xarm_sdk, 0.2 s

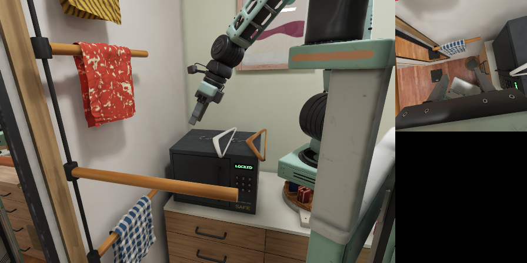R 575 8 220, 32 31 -89, 56 -83 -9, 60. Camera 66 432 388, 73 -61 -30, -65 -76 -4
arm.set_servo_cartesian([575.4, 7.7, 220.0, -174.2, -26.1, 31.5])
arm.set_gripper_position(463)

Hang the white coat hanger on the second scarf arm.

arm.set_servo_cartesian([607.7, -0.9, 216.5, -177.9, -28.9, 28.0])
